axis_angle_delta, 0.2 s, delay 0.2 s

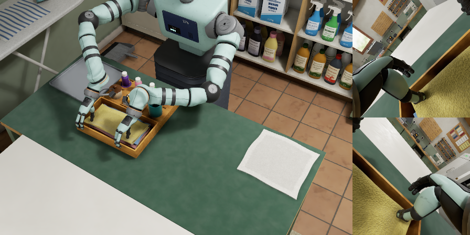R 704 -100 63, 21 1 -98, 98 3 21, 50, tips 13 8 104, 18 71 105, 4 70 105. L 696 89 63, 21 1 -98, -98 -4 -21, 50, tips 12 -8 104, 18 -71 106, 4 -71 105. Base. Camera 1422 848 1333, -55 -38 -74, -55 84 -2

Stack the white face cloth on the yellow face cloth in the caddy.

right position: -0.1 0.0 2.3; rotation: 0.14 0.99 0.03 2.0; gripper: 4.3; thumb: 0.0 0.2 0.0; index: 0.0 -0.3 0.0; middle: 0.0 -0.2 0.0
left position: -0.1 0.0 2.2; rotation: -0.11 0.99 0.00 2.2; gripper: 3.6; thumb: 0.1 -1.2 -0.1; index: 0.0 0.6 -0.1; middle: 0.0 0.4 -0.1
base: 0.0 0.0 0.0
